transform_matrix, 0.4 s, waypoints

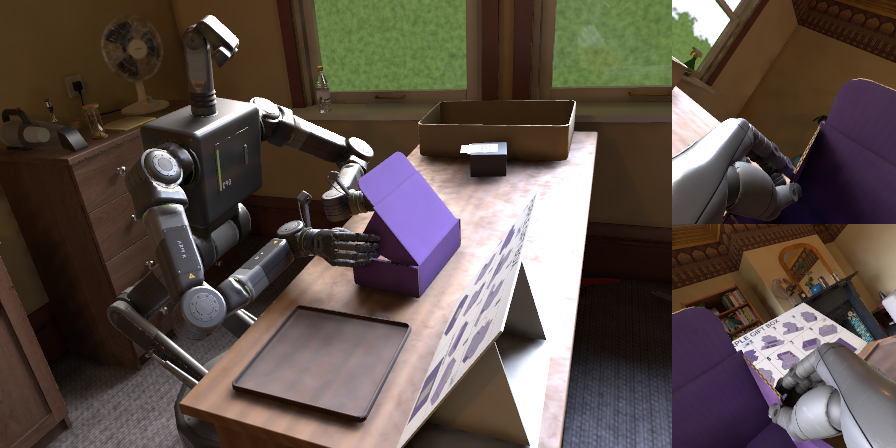R 514 -110 898, 95 29 -8, 30 -88 38, 1, tips 17 40 124, 22 58 127, 4 53 124, -13 59 120, -27 51 109. L 533 110 896, 88 -47 -9, -47 -80 -38, 2, tips 17 -36 125, 21 -56 127, 4 -50 123, -12 -47 121, -27 -49 109. Base. Camera 933 -1063 1446, -42 80 -43, 90 41 -12
right matrix: -0.035 0.301 0.953 0.514 0.383 -0.876 0.291 -0.110 0.923 0.376 -0.084 0.898; gripper: 0.001; thumb: 0.017 0.040 0.124; index: 0.022 0.058 0.127; middle: 0.004 0.053 0.124; ring: -0.013 0.059 0.120; little: -0.027 0.051 0.109
left matrix: -0.103 -0.469 0.877 0.533 -0.375 -0.798 -0.471 0.110 0.921 -0.378 -0.094 0.896; gripper: 0.002; thumb: 0.017 -0.036 0.125; index: 0.021 -0.056 0.127; middle: 0.004 -0.050 0.123; ring: -0.012 -0.047 0.121; little: -0.027 -0.049 0.109
base: 0.000 0.000 0.000

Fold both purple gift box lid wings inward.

right matrix: -0.045 0.309 0.950 0.514 0.404 -0.864 0.301 -0.104 0.914 0.398 -0.086 0.889; gripper: 0.000; thumb: 0.014 0.058 0.117; index: 0.019 0.037 0.119; middle: 0.004 0.051 0.123; ring: -0.013 0.059 0.121; little: -0.027 0.052 0.109
left matrix: -0.124 -0.474 0.872 0.532 -0.382 -0.788 -0.483 0.105 0.916 -0.392 -0.083 0.890; gripper: 0.000; thumb: 0.014 -0.049 0.120; index: 0.020 -0.044 0.123; ring: -0.012 -0.048 0.121; little: -0.028 -0.049 0.109
